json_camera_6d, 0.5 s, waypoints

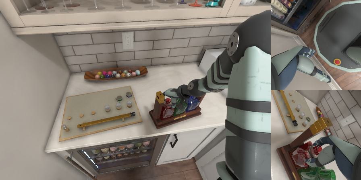R 172 71 642, 1 72 70, -61 -55 57, 46, tips 12 10 104, 21 68 105, 5 68 105, -8 34 52. L -176 874 656, 16 98 15, 21 11 -97, 81, tips 13 10 103, 18 -89 104, 3 -89 105, -11 -90 102. Base. Head -15 45. Camera 1563, 0 -71 -71
{"right": {"position": [0.172, 0.071, 0.642], "rotation": [-0.791, 0.433, -0.432, -0.612, -0.546, 0.572], "gripper": 0.046, "thumb": [0.012, 0.010, 0.104], "index": [0.021, 0.068, 0.105], "middle": [0.005, 0.068, 0.105], "ring": [-0.008, 0.034, 0.052]}, "left": {"position": [-0.176, 0.874, 0.656], "rotation": [0.964, -0.187, 0.188, 0.212, 0.114, -0.971], "gripper": 0.081, "thumb": [0.013, 0.010, 0.103], "index": [0.018, -0.089, 0.104], "middle": [0.003, -0.089, 0.105], "ring": [-0.011, -0.090, 0.102]}, "base": [0.000, 0.000, 0.000], "head": [-0.267, 0.785]}

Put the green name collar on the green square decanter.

{"right": {"position": [0.172, 0.062, 0.633], "rotation": [-0.791, 0.433, -0.432, -0.611, -0.547, 0.572], "gripper": 0.051, "thumb": [0.013, 0.007, 0.104], "index": [0.020, 0.071, 0.105], "middle": [0.005, 0.072, 0.105], "ring": [-0.008, 0.033, 0.055]}, "left": {"position": [-0.176, 0.874, 0.656], "rotation": [0.964, -0.187, 0.188, 0.211, 0.114, -0.971], "gripper": 0.081, "thumb": [0.013, 0.010, 0.103], "index": [0.018, -0.089, 0.104], "middle": [0.003, -0.089, 0.105], "ring": [-0.011, -0.090, 0.102]}, "base": [0.000, 0.000, 0.000], "head": [-0.267, 0.786]}
